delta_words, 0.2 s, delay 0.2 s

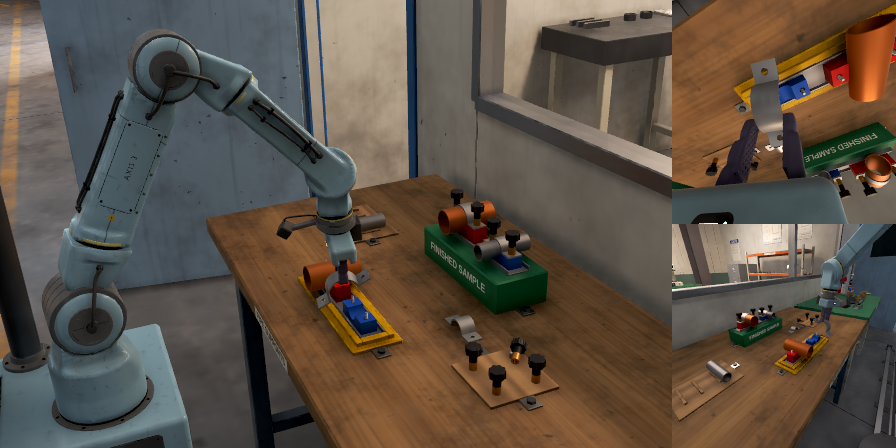R -28 633 1221, 2 99 14, -16 -13 98, 29. Base. Camera 774, -2 41 91, 100 6 0

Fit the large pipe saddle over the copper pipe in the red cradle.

R right 1 up 1 away 49 tipaway 6 cw 30 tipleft 10 close 29 B500500500
